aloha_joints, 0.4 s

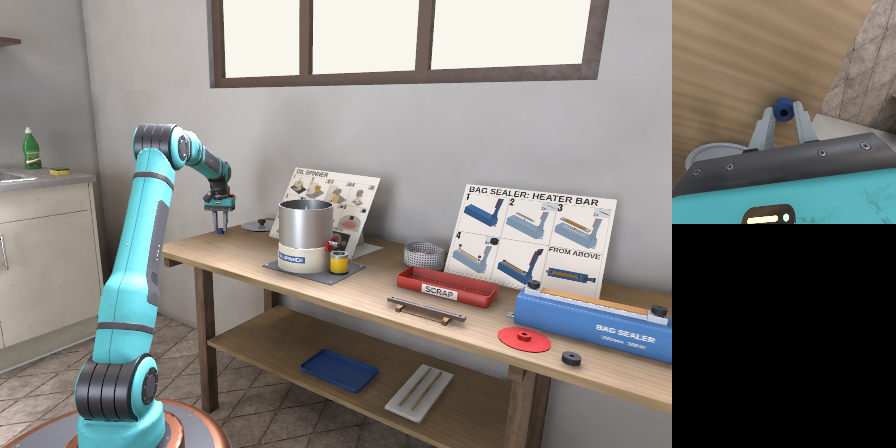R joints -52 28 81 0 72 3, 586 675 25, 0 0 -100, -76 66 0, 27. Base. Camera -78 -969 470, 59 77 -24, 80 -60 2
[-0.909, 0.487, 1.406, 0.001, 1.248, 0.053, 0.24, 0.000, 0.000, 0.000]

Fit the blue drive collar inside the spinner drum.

[-0.893, 0.444, 1.373, 0.001, 1.322, 0.063, 0.00, 0.000, 0.000, 0.000]
